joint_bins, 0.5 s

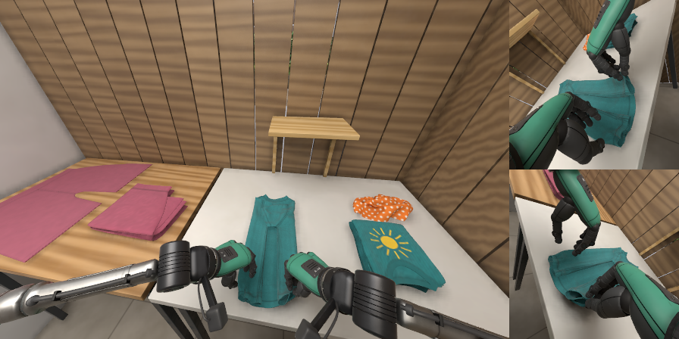R joints 49 57 -74 139 26 -61 48, 344 -45 868, 6 6 -100, 79 61 8, 0, tips 15 38 126, 21 52 126, 3 53 126, -13 47 122, -28 49 109. L joints 34 64 -58 140 33 -55 34, 350 85 866, 6 -6 -100, -75 65 -8, 30, tips 13 -23 123, 24 -70 128, 2 -67 126, -13 -68 122, -28 -69 110. Torso joints 267. Base. Camera 136 14 1342, 83 13 -54, 15 -99 -2

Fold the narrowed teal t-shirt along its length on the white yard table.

125 129 119 121 119 141 126 0 128 128 128 128 128 128 128 128 128 128 128 128 128 128 128 124 131 120 115 135 155 104 93 129 127 129 127 128 126 129 128 127 128 127 128 128 127 127 128 128 128 128
